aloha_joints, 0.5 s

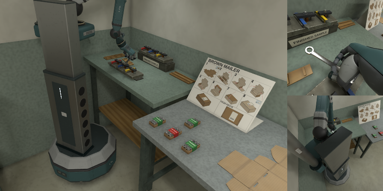R joints 55 50 140 -41 45, 301 -282 927, 37 21 -90, 0 -97 -23, 2, tips 18 34 107, 19 56 108, 6 45 63. Torso joints 820. Base. Camera -1118 -1054 1536, 79 36 -50, 43 -90 4
[0.957, 0.875, 2.438, -0.709, 0.781, 0.02, 0.018, 0.034, 0.107, 0.019, 0.056, 0.108, 0.006, 0.045, 0.063, 0.820, 0.000, 0.000, 0.000]

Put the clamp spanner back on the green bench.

[0.968, 0.882, 2.457, -0.779, 0.849, 0.00, 0.020, 0.042, 0.101, 0.019, 0.051, 0.106, 0.006, 0.045, 0.063, 0.820, 0.000, 0.000, 0.000]
